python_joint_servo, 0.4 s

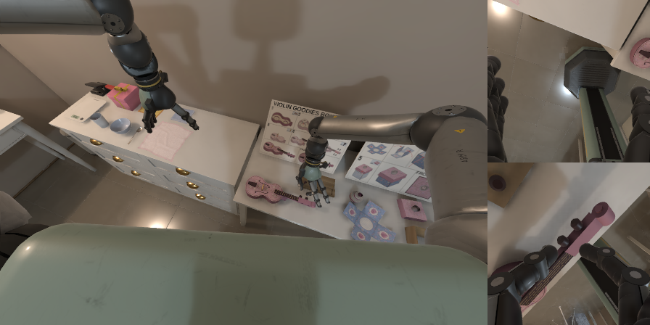R joints 82 33 -122 83 -71 16 -72, 411 -262 88, -44 -3 -90, -76 -51 39, 21, tips 0 -21 145, 23 102 129, 0 19 147, -23 100 131. L joints 130 44 -126 113 -74 23 -117, 494 263 394, 0 0 -100, 0 -100 0, 126, tips 0 76 145, 23 -74 147, 0 -74 147, -23 -74 147. Torso joints 867. Base. Camera 124 4 798, 51 3 -86, 6 -100 0
right.servo_j([1.425, 0.570, -2.122, 1.452, -1.245, 0.283, -1.251])
right.gripper.move(0.021)
right.move_thumb(0.000, -0.021, 0.145)
right.move_index(0.023, 0.102, 0.129)
right.move_middle(0.000, 0.019, 0.147)
right.move_ring(-0.023, 0.100, 0.131)
left.servo_j([2.272, 0.776, -2.201, 1.966, -1.287, 0.402, -2.049])
left.gripper.move(0.126)
left.move_thumb(0.000, 0.076, 0.145)
left.move_index(0.023, -0.074, 0.147)
left.move_middle(0.000, -0.074, 0.147)
left.move_ring(-0.023, -0.074, 0.147)
torso.move(0.867)
base.move(0.000, 0.000, 0.000)

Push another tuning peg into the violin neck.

right.servo_j([1.376, 0.818, -1.988, 1.599, -1.119, 0.164, -0.638])
right.gripper.move(0.022)
right.move_thumb(0.000, -0.020, 0.145)
right.move_index(0.023, 0.102, 0.130)
right.move_middle(0.000, 0.019, 0.146)
right.move_ring(-0.023, 0.103, 0.129)
left.servo_j([2.272, 0.774, -2.201, 1.964, -1.288, 0.403, -2.050])
